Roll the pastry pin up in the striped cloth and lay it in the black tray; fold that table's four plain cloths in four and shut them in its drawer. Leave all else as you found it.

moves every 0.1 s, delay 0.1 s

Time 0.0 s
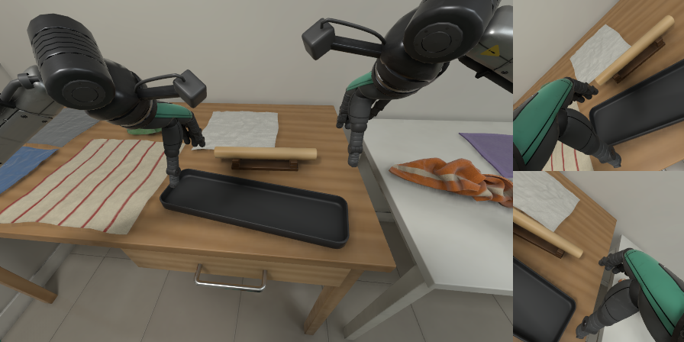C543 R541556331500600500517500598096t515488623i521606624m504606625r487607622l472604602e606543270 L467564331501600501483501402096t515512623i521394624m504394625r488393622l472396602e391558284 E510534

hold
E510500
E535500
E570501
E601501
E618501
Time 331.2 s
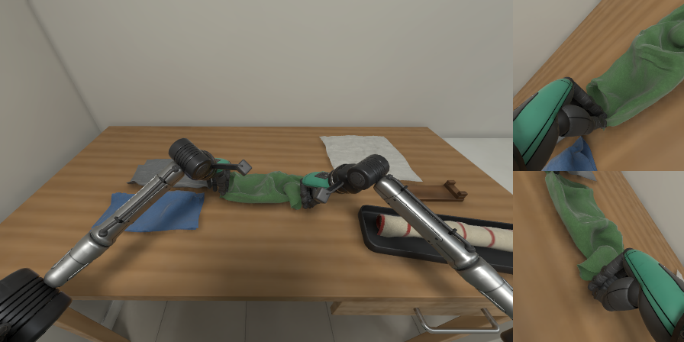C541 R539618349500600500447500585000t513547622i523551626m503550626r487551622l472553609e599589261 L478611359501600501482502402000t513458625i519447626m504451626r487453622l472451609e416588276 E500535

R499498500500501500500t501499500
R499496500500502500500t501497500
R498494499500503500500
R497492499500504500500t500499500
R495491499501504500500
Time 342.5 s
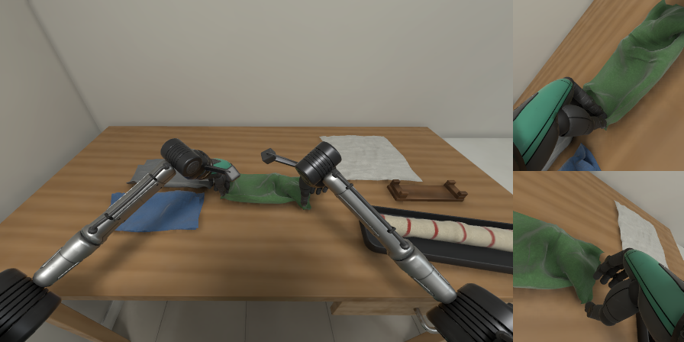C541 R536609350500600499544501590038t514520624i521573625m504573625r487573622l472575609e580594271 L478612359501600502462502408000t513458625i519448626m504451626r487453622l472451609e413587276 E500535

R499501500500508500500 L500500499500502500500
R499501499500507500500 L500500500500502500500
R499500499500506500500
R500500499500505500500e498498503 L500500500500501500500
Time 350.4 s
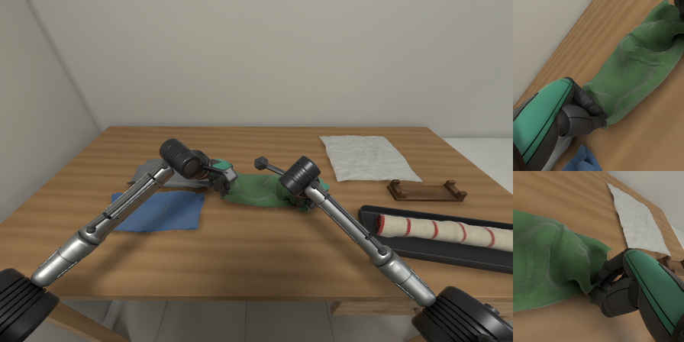C541 R534618351500600501557499582000t515541621i521556624m504557624r487554622l472556609e576596271 L478612359501600502459502409000t513458625i519448626m504451626r487453622l472451609e412587276 E500535

Rt501497501i500498500
Rt500497501i500499500r500499500l500499500
Rt500497501l500499500
hold
Rt500497501i500501501m500501501
hold
Rt500497501
Rr500499500l500499500
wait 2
R500502500t501505499i500498500m500499500
Rt501514496i500494498m500497499
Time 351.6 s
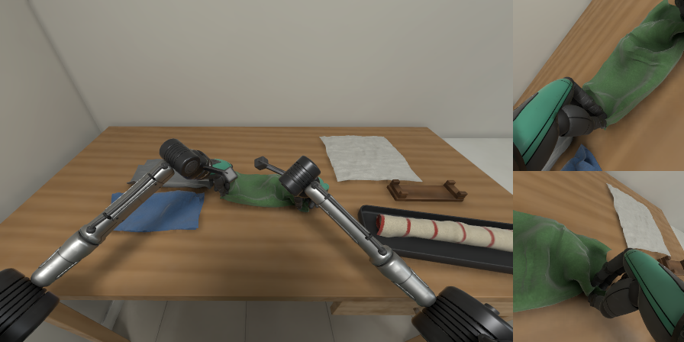C541 R534618351500600501557499582006t515535624i521555625m504557625r487552622l472554609e576596271 L478612359501600502459502409000t513458625i519448626m504451626r487453622l472451609e412587276 E500535

Rt502522492i499489496m500494498
R499501499t502521491i499488495m500494498r500499500l500499500
Rr500498500l500498500
Rt503520491i500487495m500494498
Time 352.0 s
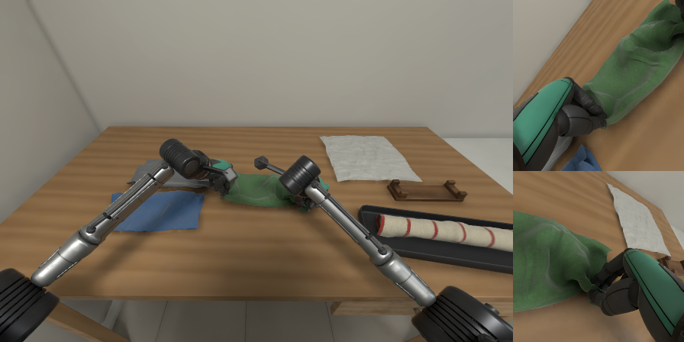C541 R534618351500600501557499582000t515540623i520555625m504554624r487551622l472553609e576596271 L478612359501600502459502409000t513458625i519448626m504451626r487453622l472451609e412587276 E500535

hold
Rt503521491r500499500
Ri499486494l500499500
Rm501495498r500499500
Rr500499500l500499500
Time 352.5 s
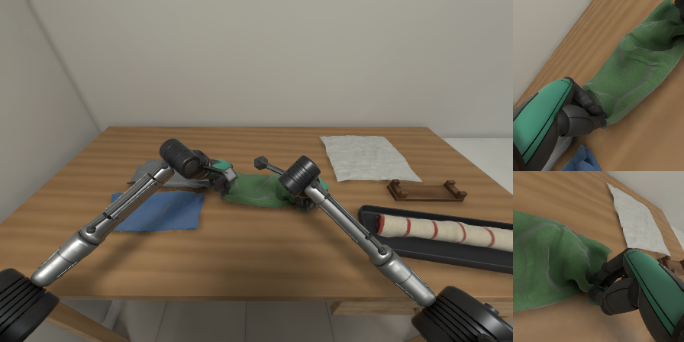C541 R534618351500600501557499582000t516542622i523554625m504552624r487549622l472551609e576596271 L478612359501600502459502409000t513458625i519448626m504451626r487453622l472451609e412587276 E500535

hold
hold
Rt502520491
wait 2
R500500501 L500498500
R500499501500499500500 L500496501
R500497501499498500500 L500493501500498500500
R501495501499497500500 L500491501500497500500
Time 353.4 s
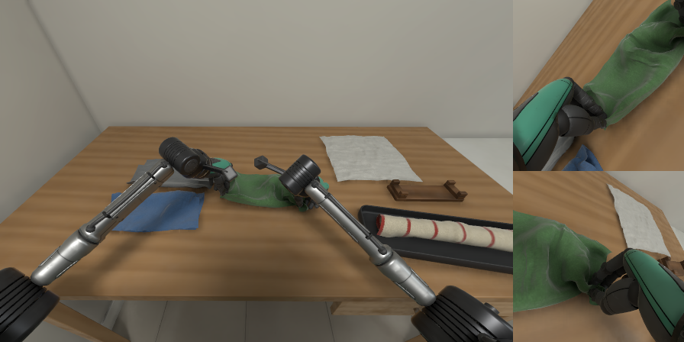C541 R534617351500600500556500583000t516542622i523554625m504552624r487549622l472551609e576596271 L478611359501600502460502408000t513458625i519448626m504451626r487453622l472451609e412587276 E500535

R501492502499497501500 L500489501500497500500
R501491502499496501500 L500488502500497500500
R501490502499495501500 L500488502500496500500
R501489502500495500500 L500488502500496500500
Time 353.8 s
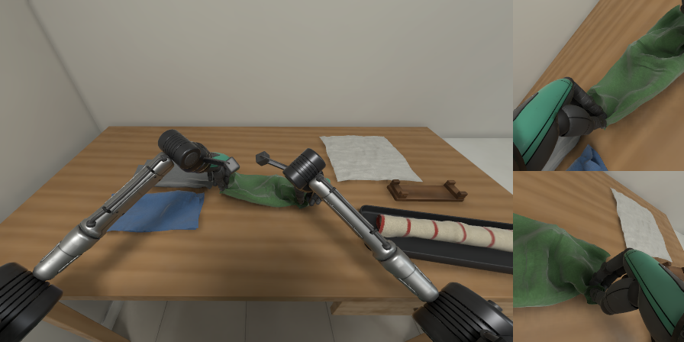C541 R534614352499600498551502586000t516543622i523554625m504552624r487549622l472551609e577595272 L478606360501600502464502407000t513458625i519448626m504451626r487453622l472451609e413586278 E500535

R501489502500494500500 L500489502500497501500
R501490503500494500500 L500490502500498501500
R501491503500494500500 L500492502499498500500
R501490503500494500500 L500493503499498500500
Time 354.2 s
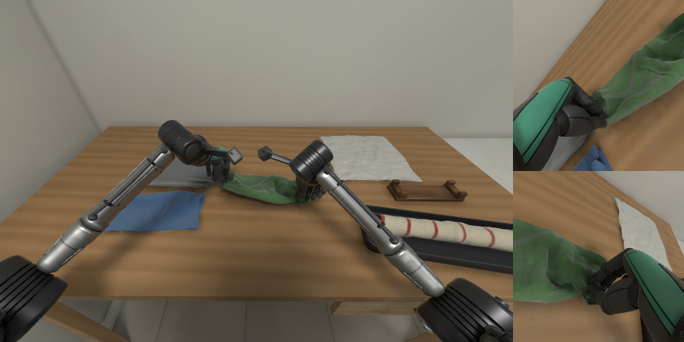C541 R535610353500600499543501590000t516543622i523554625m504552624r487549622l472551609e578593273 L478602361500600501468501405000t513458625i519448626m504451626r487453622l472451609e415584280 E500535

R501490503500494500500 L500493503500498500500
R501490503501494500500 L500493502500498500500
R501490502501494500500 L500493502500497500500
R501490502500493500500 L500493502
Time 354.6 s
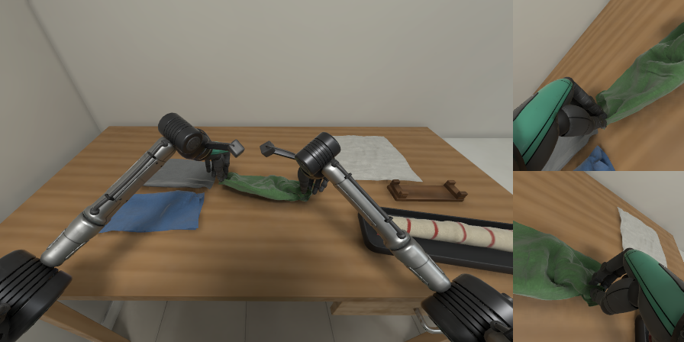C541 R535606354500600499535501594000t516543622i523554625m504552624r487549622l472551609e580592274 L478599362500600501471501404000t513458625i519448626m504451626r487453622l472451609e416583282 E500535

R501491503500493500500 L500494502500498500500
R501491503500494500500 L500494502499498500500
R501490503500494500500 L500494503499497500500
R501490503501494500500 L500493503
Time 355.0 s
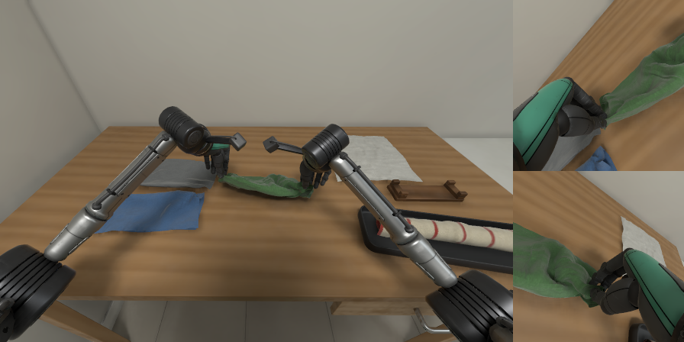C541 R535602355500600499526501597000t516543622i523554625m504552624r487549622l472551609e582590275 L478597363500600500475500403000t513458625i519447626m504451626r487453622l472451609e417582283 E500535

R501490503501494500500 L500493502500498501500
R501490504500494500500 L500493502500498501500
R501489504500494500500 L500492502500498500500
R502489504500494500500 L500492503500498500500
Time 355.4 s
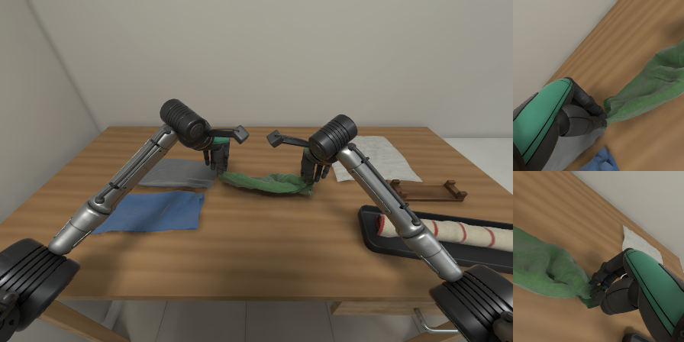C541 R536598357500600500517500598000t516543622i523554625m504552624r487549622l472551609e583588276 L478594364500600500477500403000t513457625i519447626m504451626r487453622l472451609e418581285 E500535

R501490505500493500500 L500492503500498500500
R501490506500493500500 L500492502500498500500
R501489506500494500500 L500491502500498500500
R501489505500494500500 L500491503500498500500
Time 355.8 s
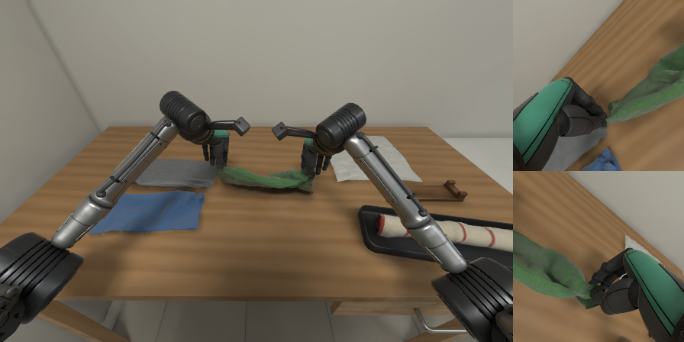C541 R536593359500600500508500600000t516543622i523554625m504552624r487549622l472551609e583586278 L478590365500600500480500402000t513457625i519447626m504451626r487453622l472451609e419579287 E500535

R501489505500494501500 L500491503500498500500
R501489505500494501500 L500492503500498500500
R501489506500494500500 L500491502500498500500
R501488506501493500500 L500491502500498500500
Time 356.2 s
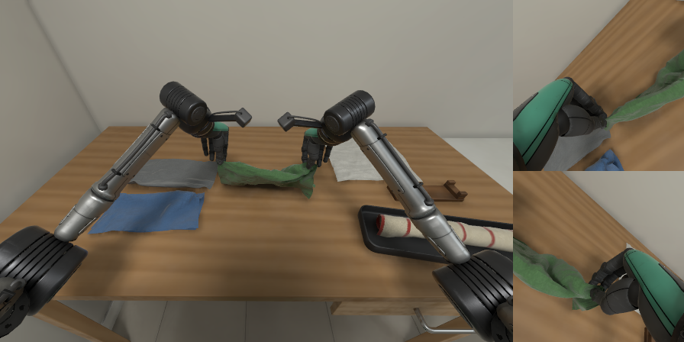C541 R537589362500600500499500600000t516543622i523554625m504552624r487549622l472551609e584584280 L478587366500600500483500401000t513457625i519447626m504451626r487453622l472451609e421578289 E500535

R501489505501494500500 L500492502501498500500
R501491504500495500500 L500493503
R501492504500496500500 L500493502500499500500
R501493504500496500500 L500494501
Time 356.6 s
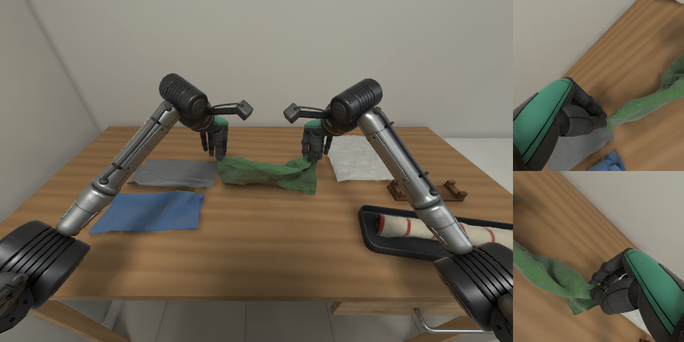C541 R537585364500600500491500600000t516543622i523554625m504552624r487549622l472551609e584581282 L478584367500600500485500401000t513457625i519447626m504451626r487453622l472451609e422576290 E500535

R500495502500497500500 L500496501500499500500
R500496501500498500500 L500498501
L500499500500499500500
hold
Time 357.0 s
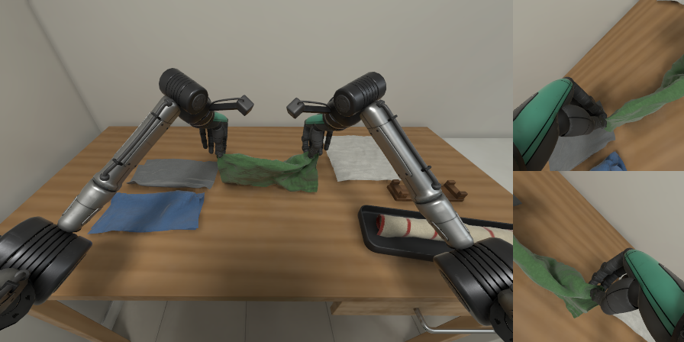C541 R537583365500600500488500599000t516543622i523554625m504552624r487549622l472551609e584580283 L478583368500600500486500401000t513457625i519447626m504451626r487453622l472451609e422576290 E500535

R500500500
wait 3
R501499500
hold
R502499500
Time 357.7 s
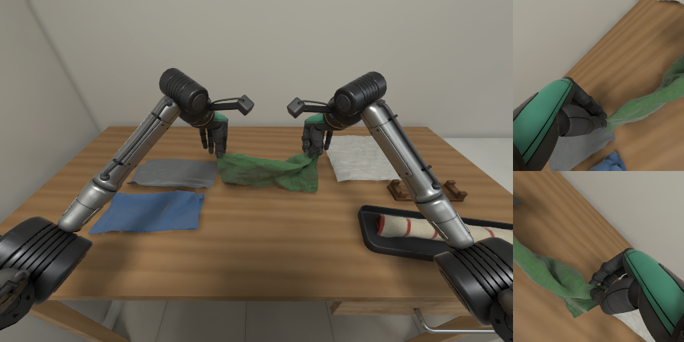C541 R538583365500600500488500599000t516543622i523554625m504552624r487549622l472551609e584580283 L478583368500600500486500401000t513457625i519447626m504451626r487453622l472451609e422576290 E500535

R503499500
R504499499
R505499499
R505499500
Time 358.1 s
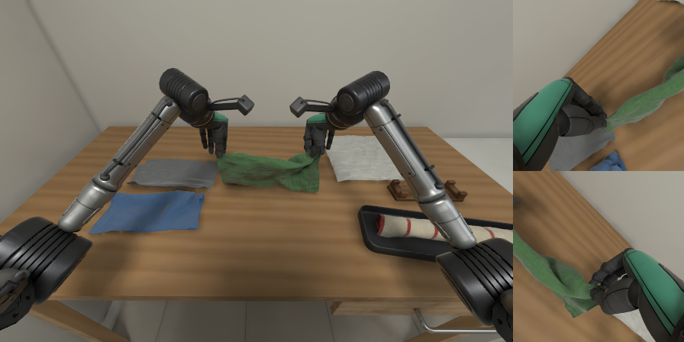C541 R539583364500600500488500599000t516543622i523554625m504552624r487549622l472551609e585580282 L478583368500600500486500401000t513457625i519447626m504451626r487453622l472451609e422576290 E500535

R504499500499499500500
R503499500
R502499500500500500500
hold
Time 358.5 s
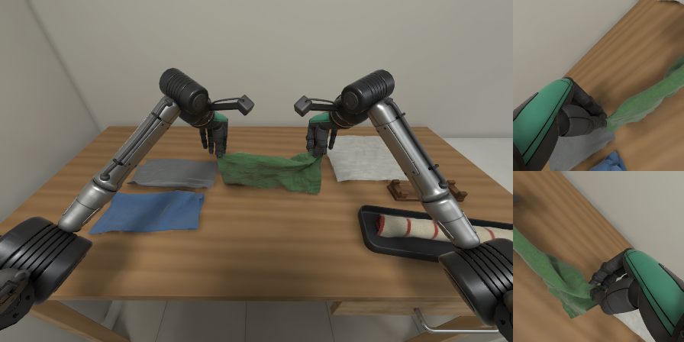C541 R540583365500600499487501599000t516543622i523554625m504552624r487549622l472551609e585580282 L478583368500600500486500401000t513457625i519447626m504451626r487453622l472451609e422576290 E500535

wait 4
R501500500
R502500499500499500500
R502500499
R502499500500499500500
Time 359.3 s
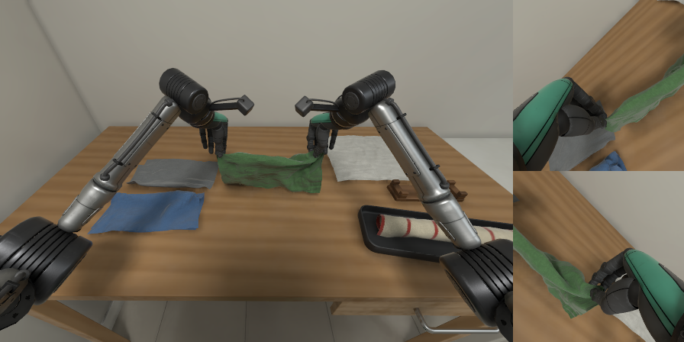C541 R541583364500600500486500599000t516543622i523554625m504552624r487549622l472551609e586580282 L478583368500600500486500401000t513457625i519447626m504451626r487453622l472451609e422576290 E500535

R502499500501499500500
R503499500501498500500
hold
R502500500
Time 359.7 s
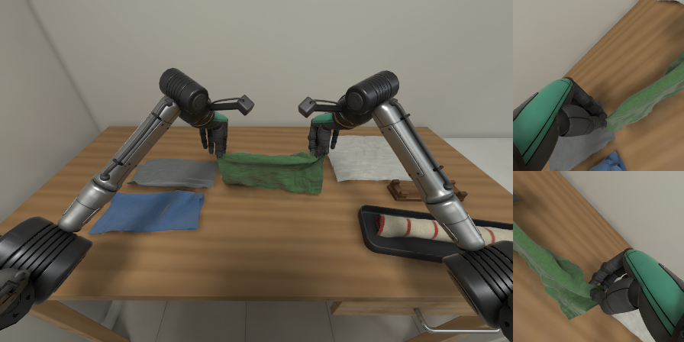C541 R542583365500600500484500599000t516543622i523554625m504552624r487549622l472551609e587580281 L478583368500600500486500401000t513457625i519447626m504451626r487453622l472451609e422576290 E500535

hold
hold
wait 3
R500501498 L500501499
R500503497501499500500 L500503497501500500500
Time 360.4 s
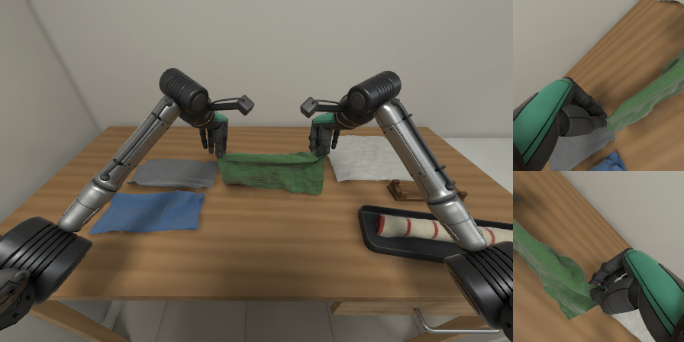C541 R542583365500600500484500599000t516543622i523554625m504552624r487549622l472551609e587580281 L478583368500600500486500401000t513457625i519447626m504451626r487453622l472451609e422576290 E500535

R500506496502499500500 L500506495503500500500
R500508495503500500500 L500507493504500500500
R500509493504500500500 L499509491504500500500
R500511491505500500500e510508486 L500511489504500500500
